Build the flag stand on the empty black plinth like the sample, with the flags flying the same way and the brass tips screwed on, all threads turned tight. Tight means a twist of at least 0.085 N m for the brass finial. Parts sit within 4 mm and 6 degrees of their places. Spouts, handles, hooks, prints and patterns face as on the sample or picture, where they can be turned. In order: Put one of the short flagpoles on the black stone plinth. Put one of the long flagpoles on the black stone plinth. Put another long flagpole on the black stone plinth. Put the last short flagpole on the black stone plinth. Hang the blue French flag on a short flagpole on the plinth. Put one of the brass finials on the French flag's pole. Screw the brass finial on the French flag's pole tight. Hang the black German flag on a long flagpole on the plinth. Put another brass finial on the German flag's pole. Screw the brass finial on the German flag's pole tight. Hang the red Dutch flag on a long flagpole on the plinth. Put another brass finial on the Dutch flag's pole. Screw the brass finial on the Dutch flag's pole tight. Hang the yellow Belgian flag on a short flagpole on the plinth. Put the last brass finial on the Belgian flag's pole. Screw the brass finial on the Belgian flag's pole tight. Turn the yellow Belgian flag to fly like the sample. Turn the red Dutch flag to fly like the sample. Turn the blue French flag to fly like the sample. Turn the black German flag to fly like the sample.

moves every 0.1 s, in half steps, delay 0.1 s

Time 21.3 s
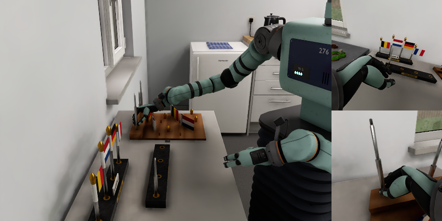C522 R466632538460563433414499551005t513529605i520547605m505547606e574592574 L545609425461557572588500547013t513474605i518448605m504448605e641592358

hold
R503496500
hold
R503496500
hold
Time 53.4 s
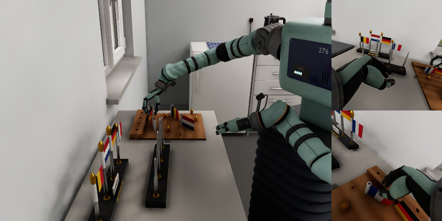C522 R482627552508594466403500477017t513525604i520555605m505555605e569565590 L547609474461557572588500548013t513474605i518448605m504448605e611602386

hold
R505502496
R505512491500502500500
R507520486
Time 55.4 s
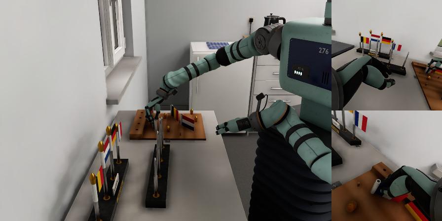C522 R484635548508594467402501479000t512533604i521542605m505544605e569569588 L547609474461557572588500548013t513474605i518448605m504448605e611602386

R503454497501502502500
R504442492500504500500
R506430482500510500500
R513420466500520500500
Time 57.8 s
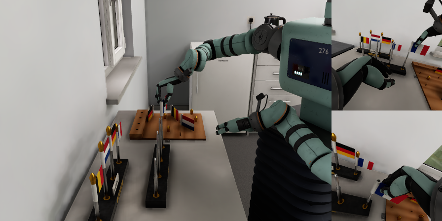C522 R495597504484594469407495535000t512533604i520542606m504544605e550561579 L547609474461557572588500548013t513474605i518448605m504448605e611602386

R503514500
R502522499
R503528497
R504536499
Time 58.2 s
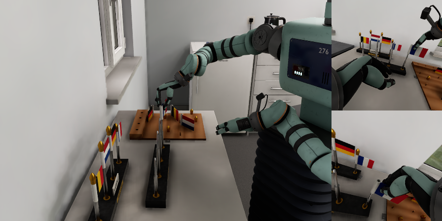C522 R495601504483594469407494535000t512533604i520542606m504544605e551564579 L547609474461557572588500548013t513474605i518448605m504448605e611602386

R503542500
R503540500
R503532497
R503516497
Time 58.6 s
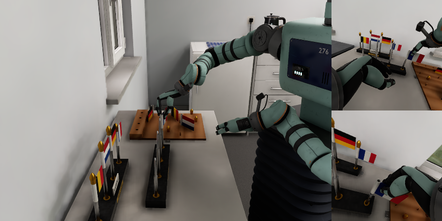C522 R495611504483594469407494535000t512533604i520542606m504544605e553569578 L547609474461557572588500548013t513474605i518448605m504448605e611602386

hold
R503496500
hold
Rt502511496i498494497m500495497 L501496502
Rt501504499i499498499m500498499 L488494510500504500500
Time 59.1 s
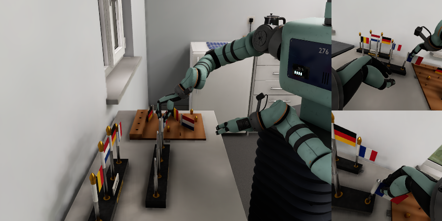C522 R495613504483594469407494535000t512533604i520542606m504544605e554571578 L547609474461557572588500548013t513474605i518448605m504448605e611602386

Rt500499500i500501500m500501500 L470490520501508502500e461480507
Rt500499500i500501500m500501500 L453490531501512502500e445470509
Rt500498500i500502500m500502500 L440492540503516500500e436462517
Rt500498500i500502500m500503500 L435498544503518500500e436460520
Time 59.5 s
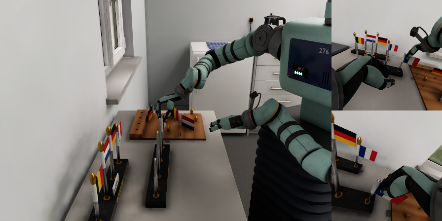C522 R495613504483594469407494536001t512531605i520544606m504545606e554571578 L541608479465557575590500543013t513474605i518448605m504448605e604598388

R503494500t500494500i500507500m500506500 L435502544504518502500e440458525
R506480508t500490500i500513500m500511500 L435510544504518502500
R510466515t501489500i500513500m500511500 L437520543504518502500
R511454519t501493500m501508500 L443528538501518502500
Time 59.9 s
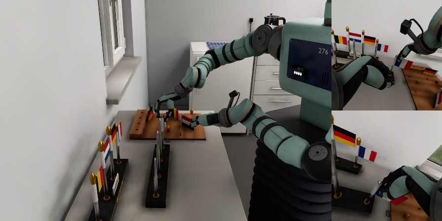C522 R495612505482594469407494536013t512526605i520551606m504552606e554569579 L526610489475555580595500530013t513474605i518448605m504448605e591590394

R508448525500496500500 L450530534501516502500
R496448527503484495500t500499500 L463522531503510500500
R485454526507474489500 L477510525e481484534
R489470515504482492500e507476512 L490502513e490488519
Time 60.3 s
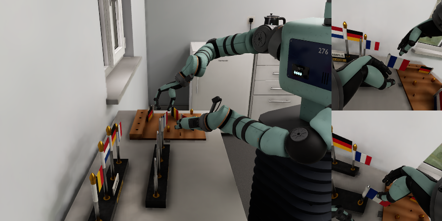C522 R496602510486594469405495530028t513519605i520559606m505560606e556557585 L515616497484553583598500519013t513474605i518448605m504448605e584584403

R498486504e514544498 Le498496507
Re518576490
Re519586482
R501496502503498500500t500499500i500502500m500501500e517578480
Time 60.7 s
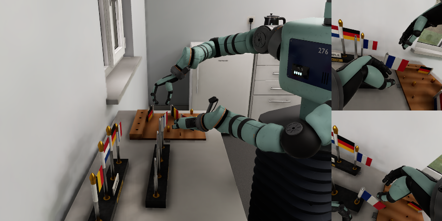C522 R494598512492595470403499522028t513519605i520560606m505560606e558561585 L513617499484553583598500519013t513474605i518448605m504448605e582583405

R501488523506482498500e523526502 L496498508
R501478548512462495500i500501500e531472531 L490496516
R518486565516452497500e552460543 L494496515
R541502570517452501500e572476542
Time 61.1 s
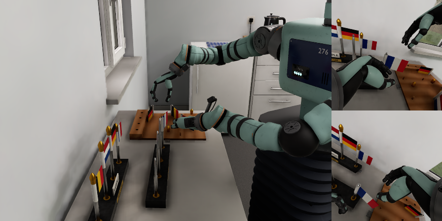C522 R494596518498596474400500508030t513518605i520561606m505561606e564567586 L512617501484553584598499519013t513474605i518448605m504448605e581583408

R556516573517452504500e588492536
R563530572517452504500e596508527
R568540571517454504500e597516516
R570548571514456504500e600520507
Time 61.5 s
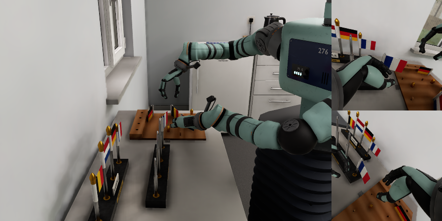C522 R505600535503599486404499472030t513518605i520561606m505561606e583564594 L512617502484553583598500519013t513474605i518448605m504448605e581582408

R570554571512462505500
R571560569511468504500
R567566564508472504500
R563570559507478505500
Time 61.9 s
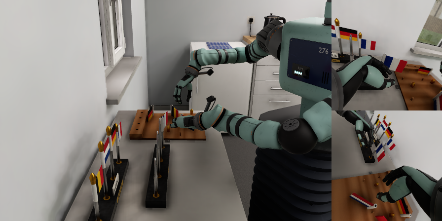C522 R520612551502600495416499445030t513518605i520561606m505561606e605568595 L512617502484553583598500519013t513474605i518448605m504448605e581582408

R555570556505486503500e562530474
R547566550504490502500e546530474
R534552534503494500500 L502496499
R521534522
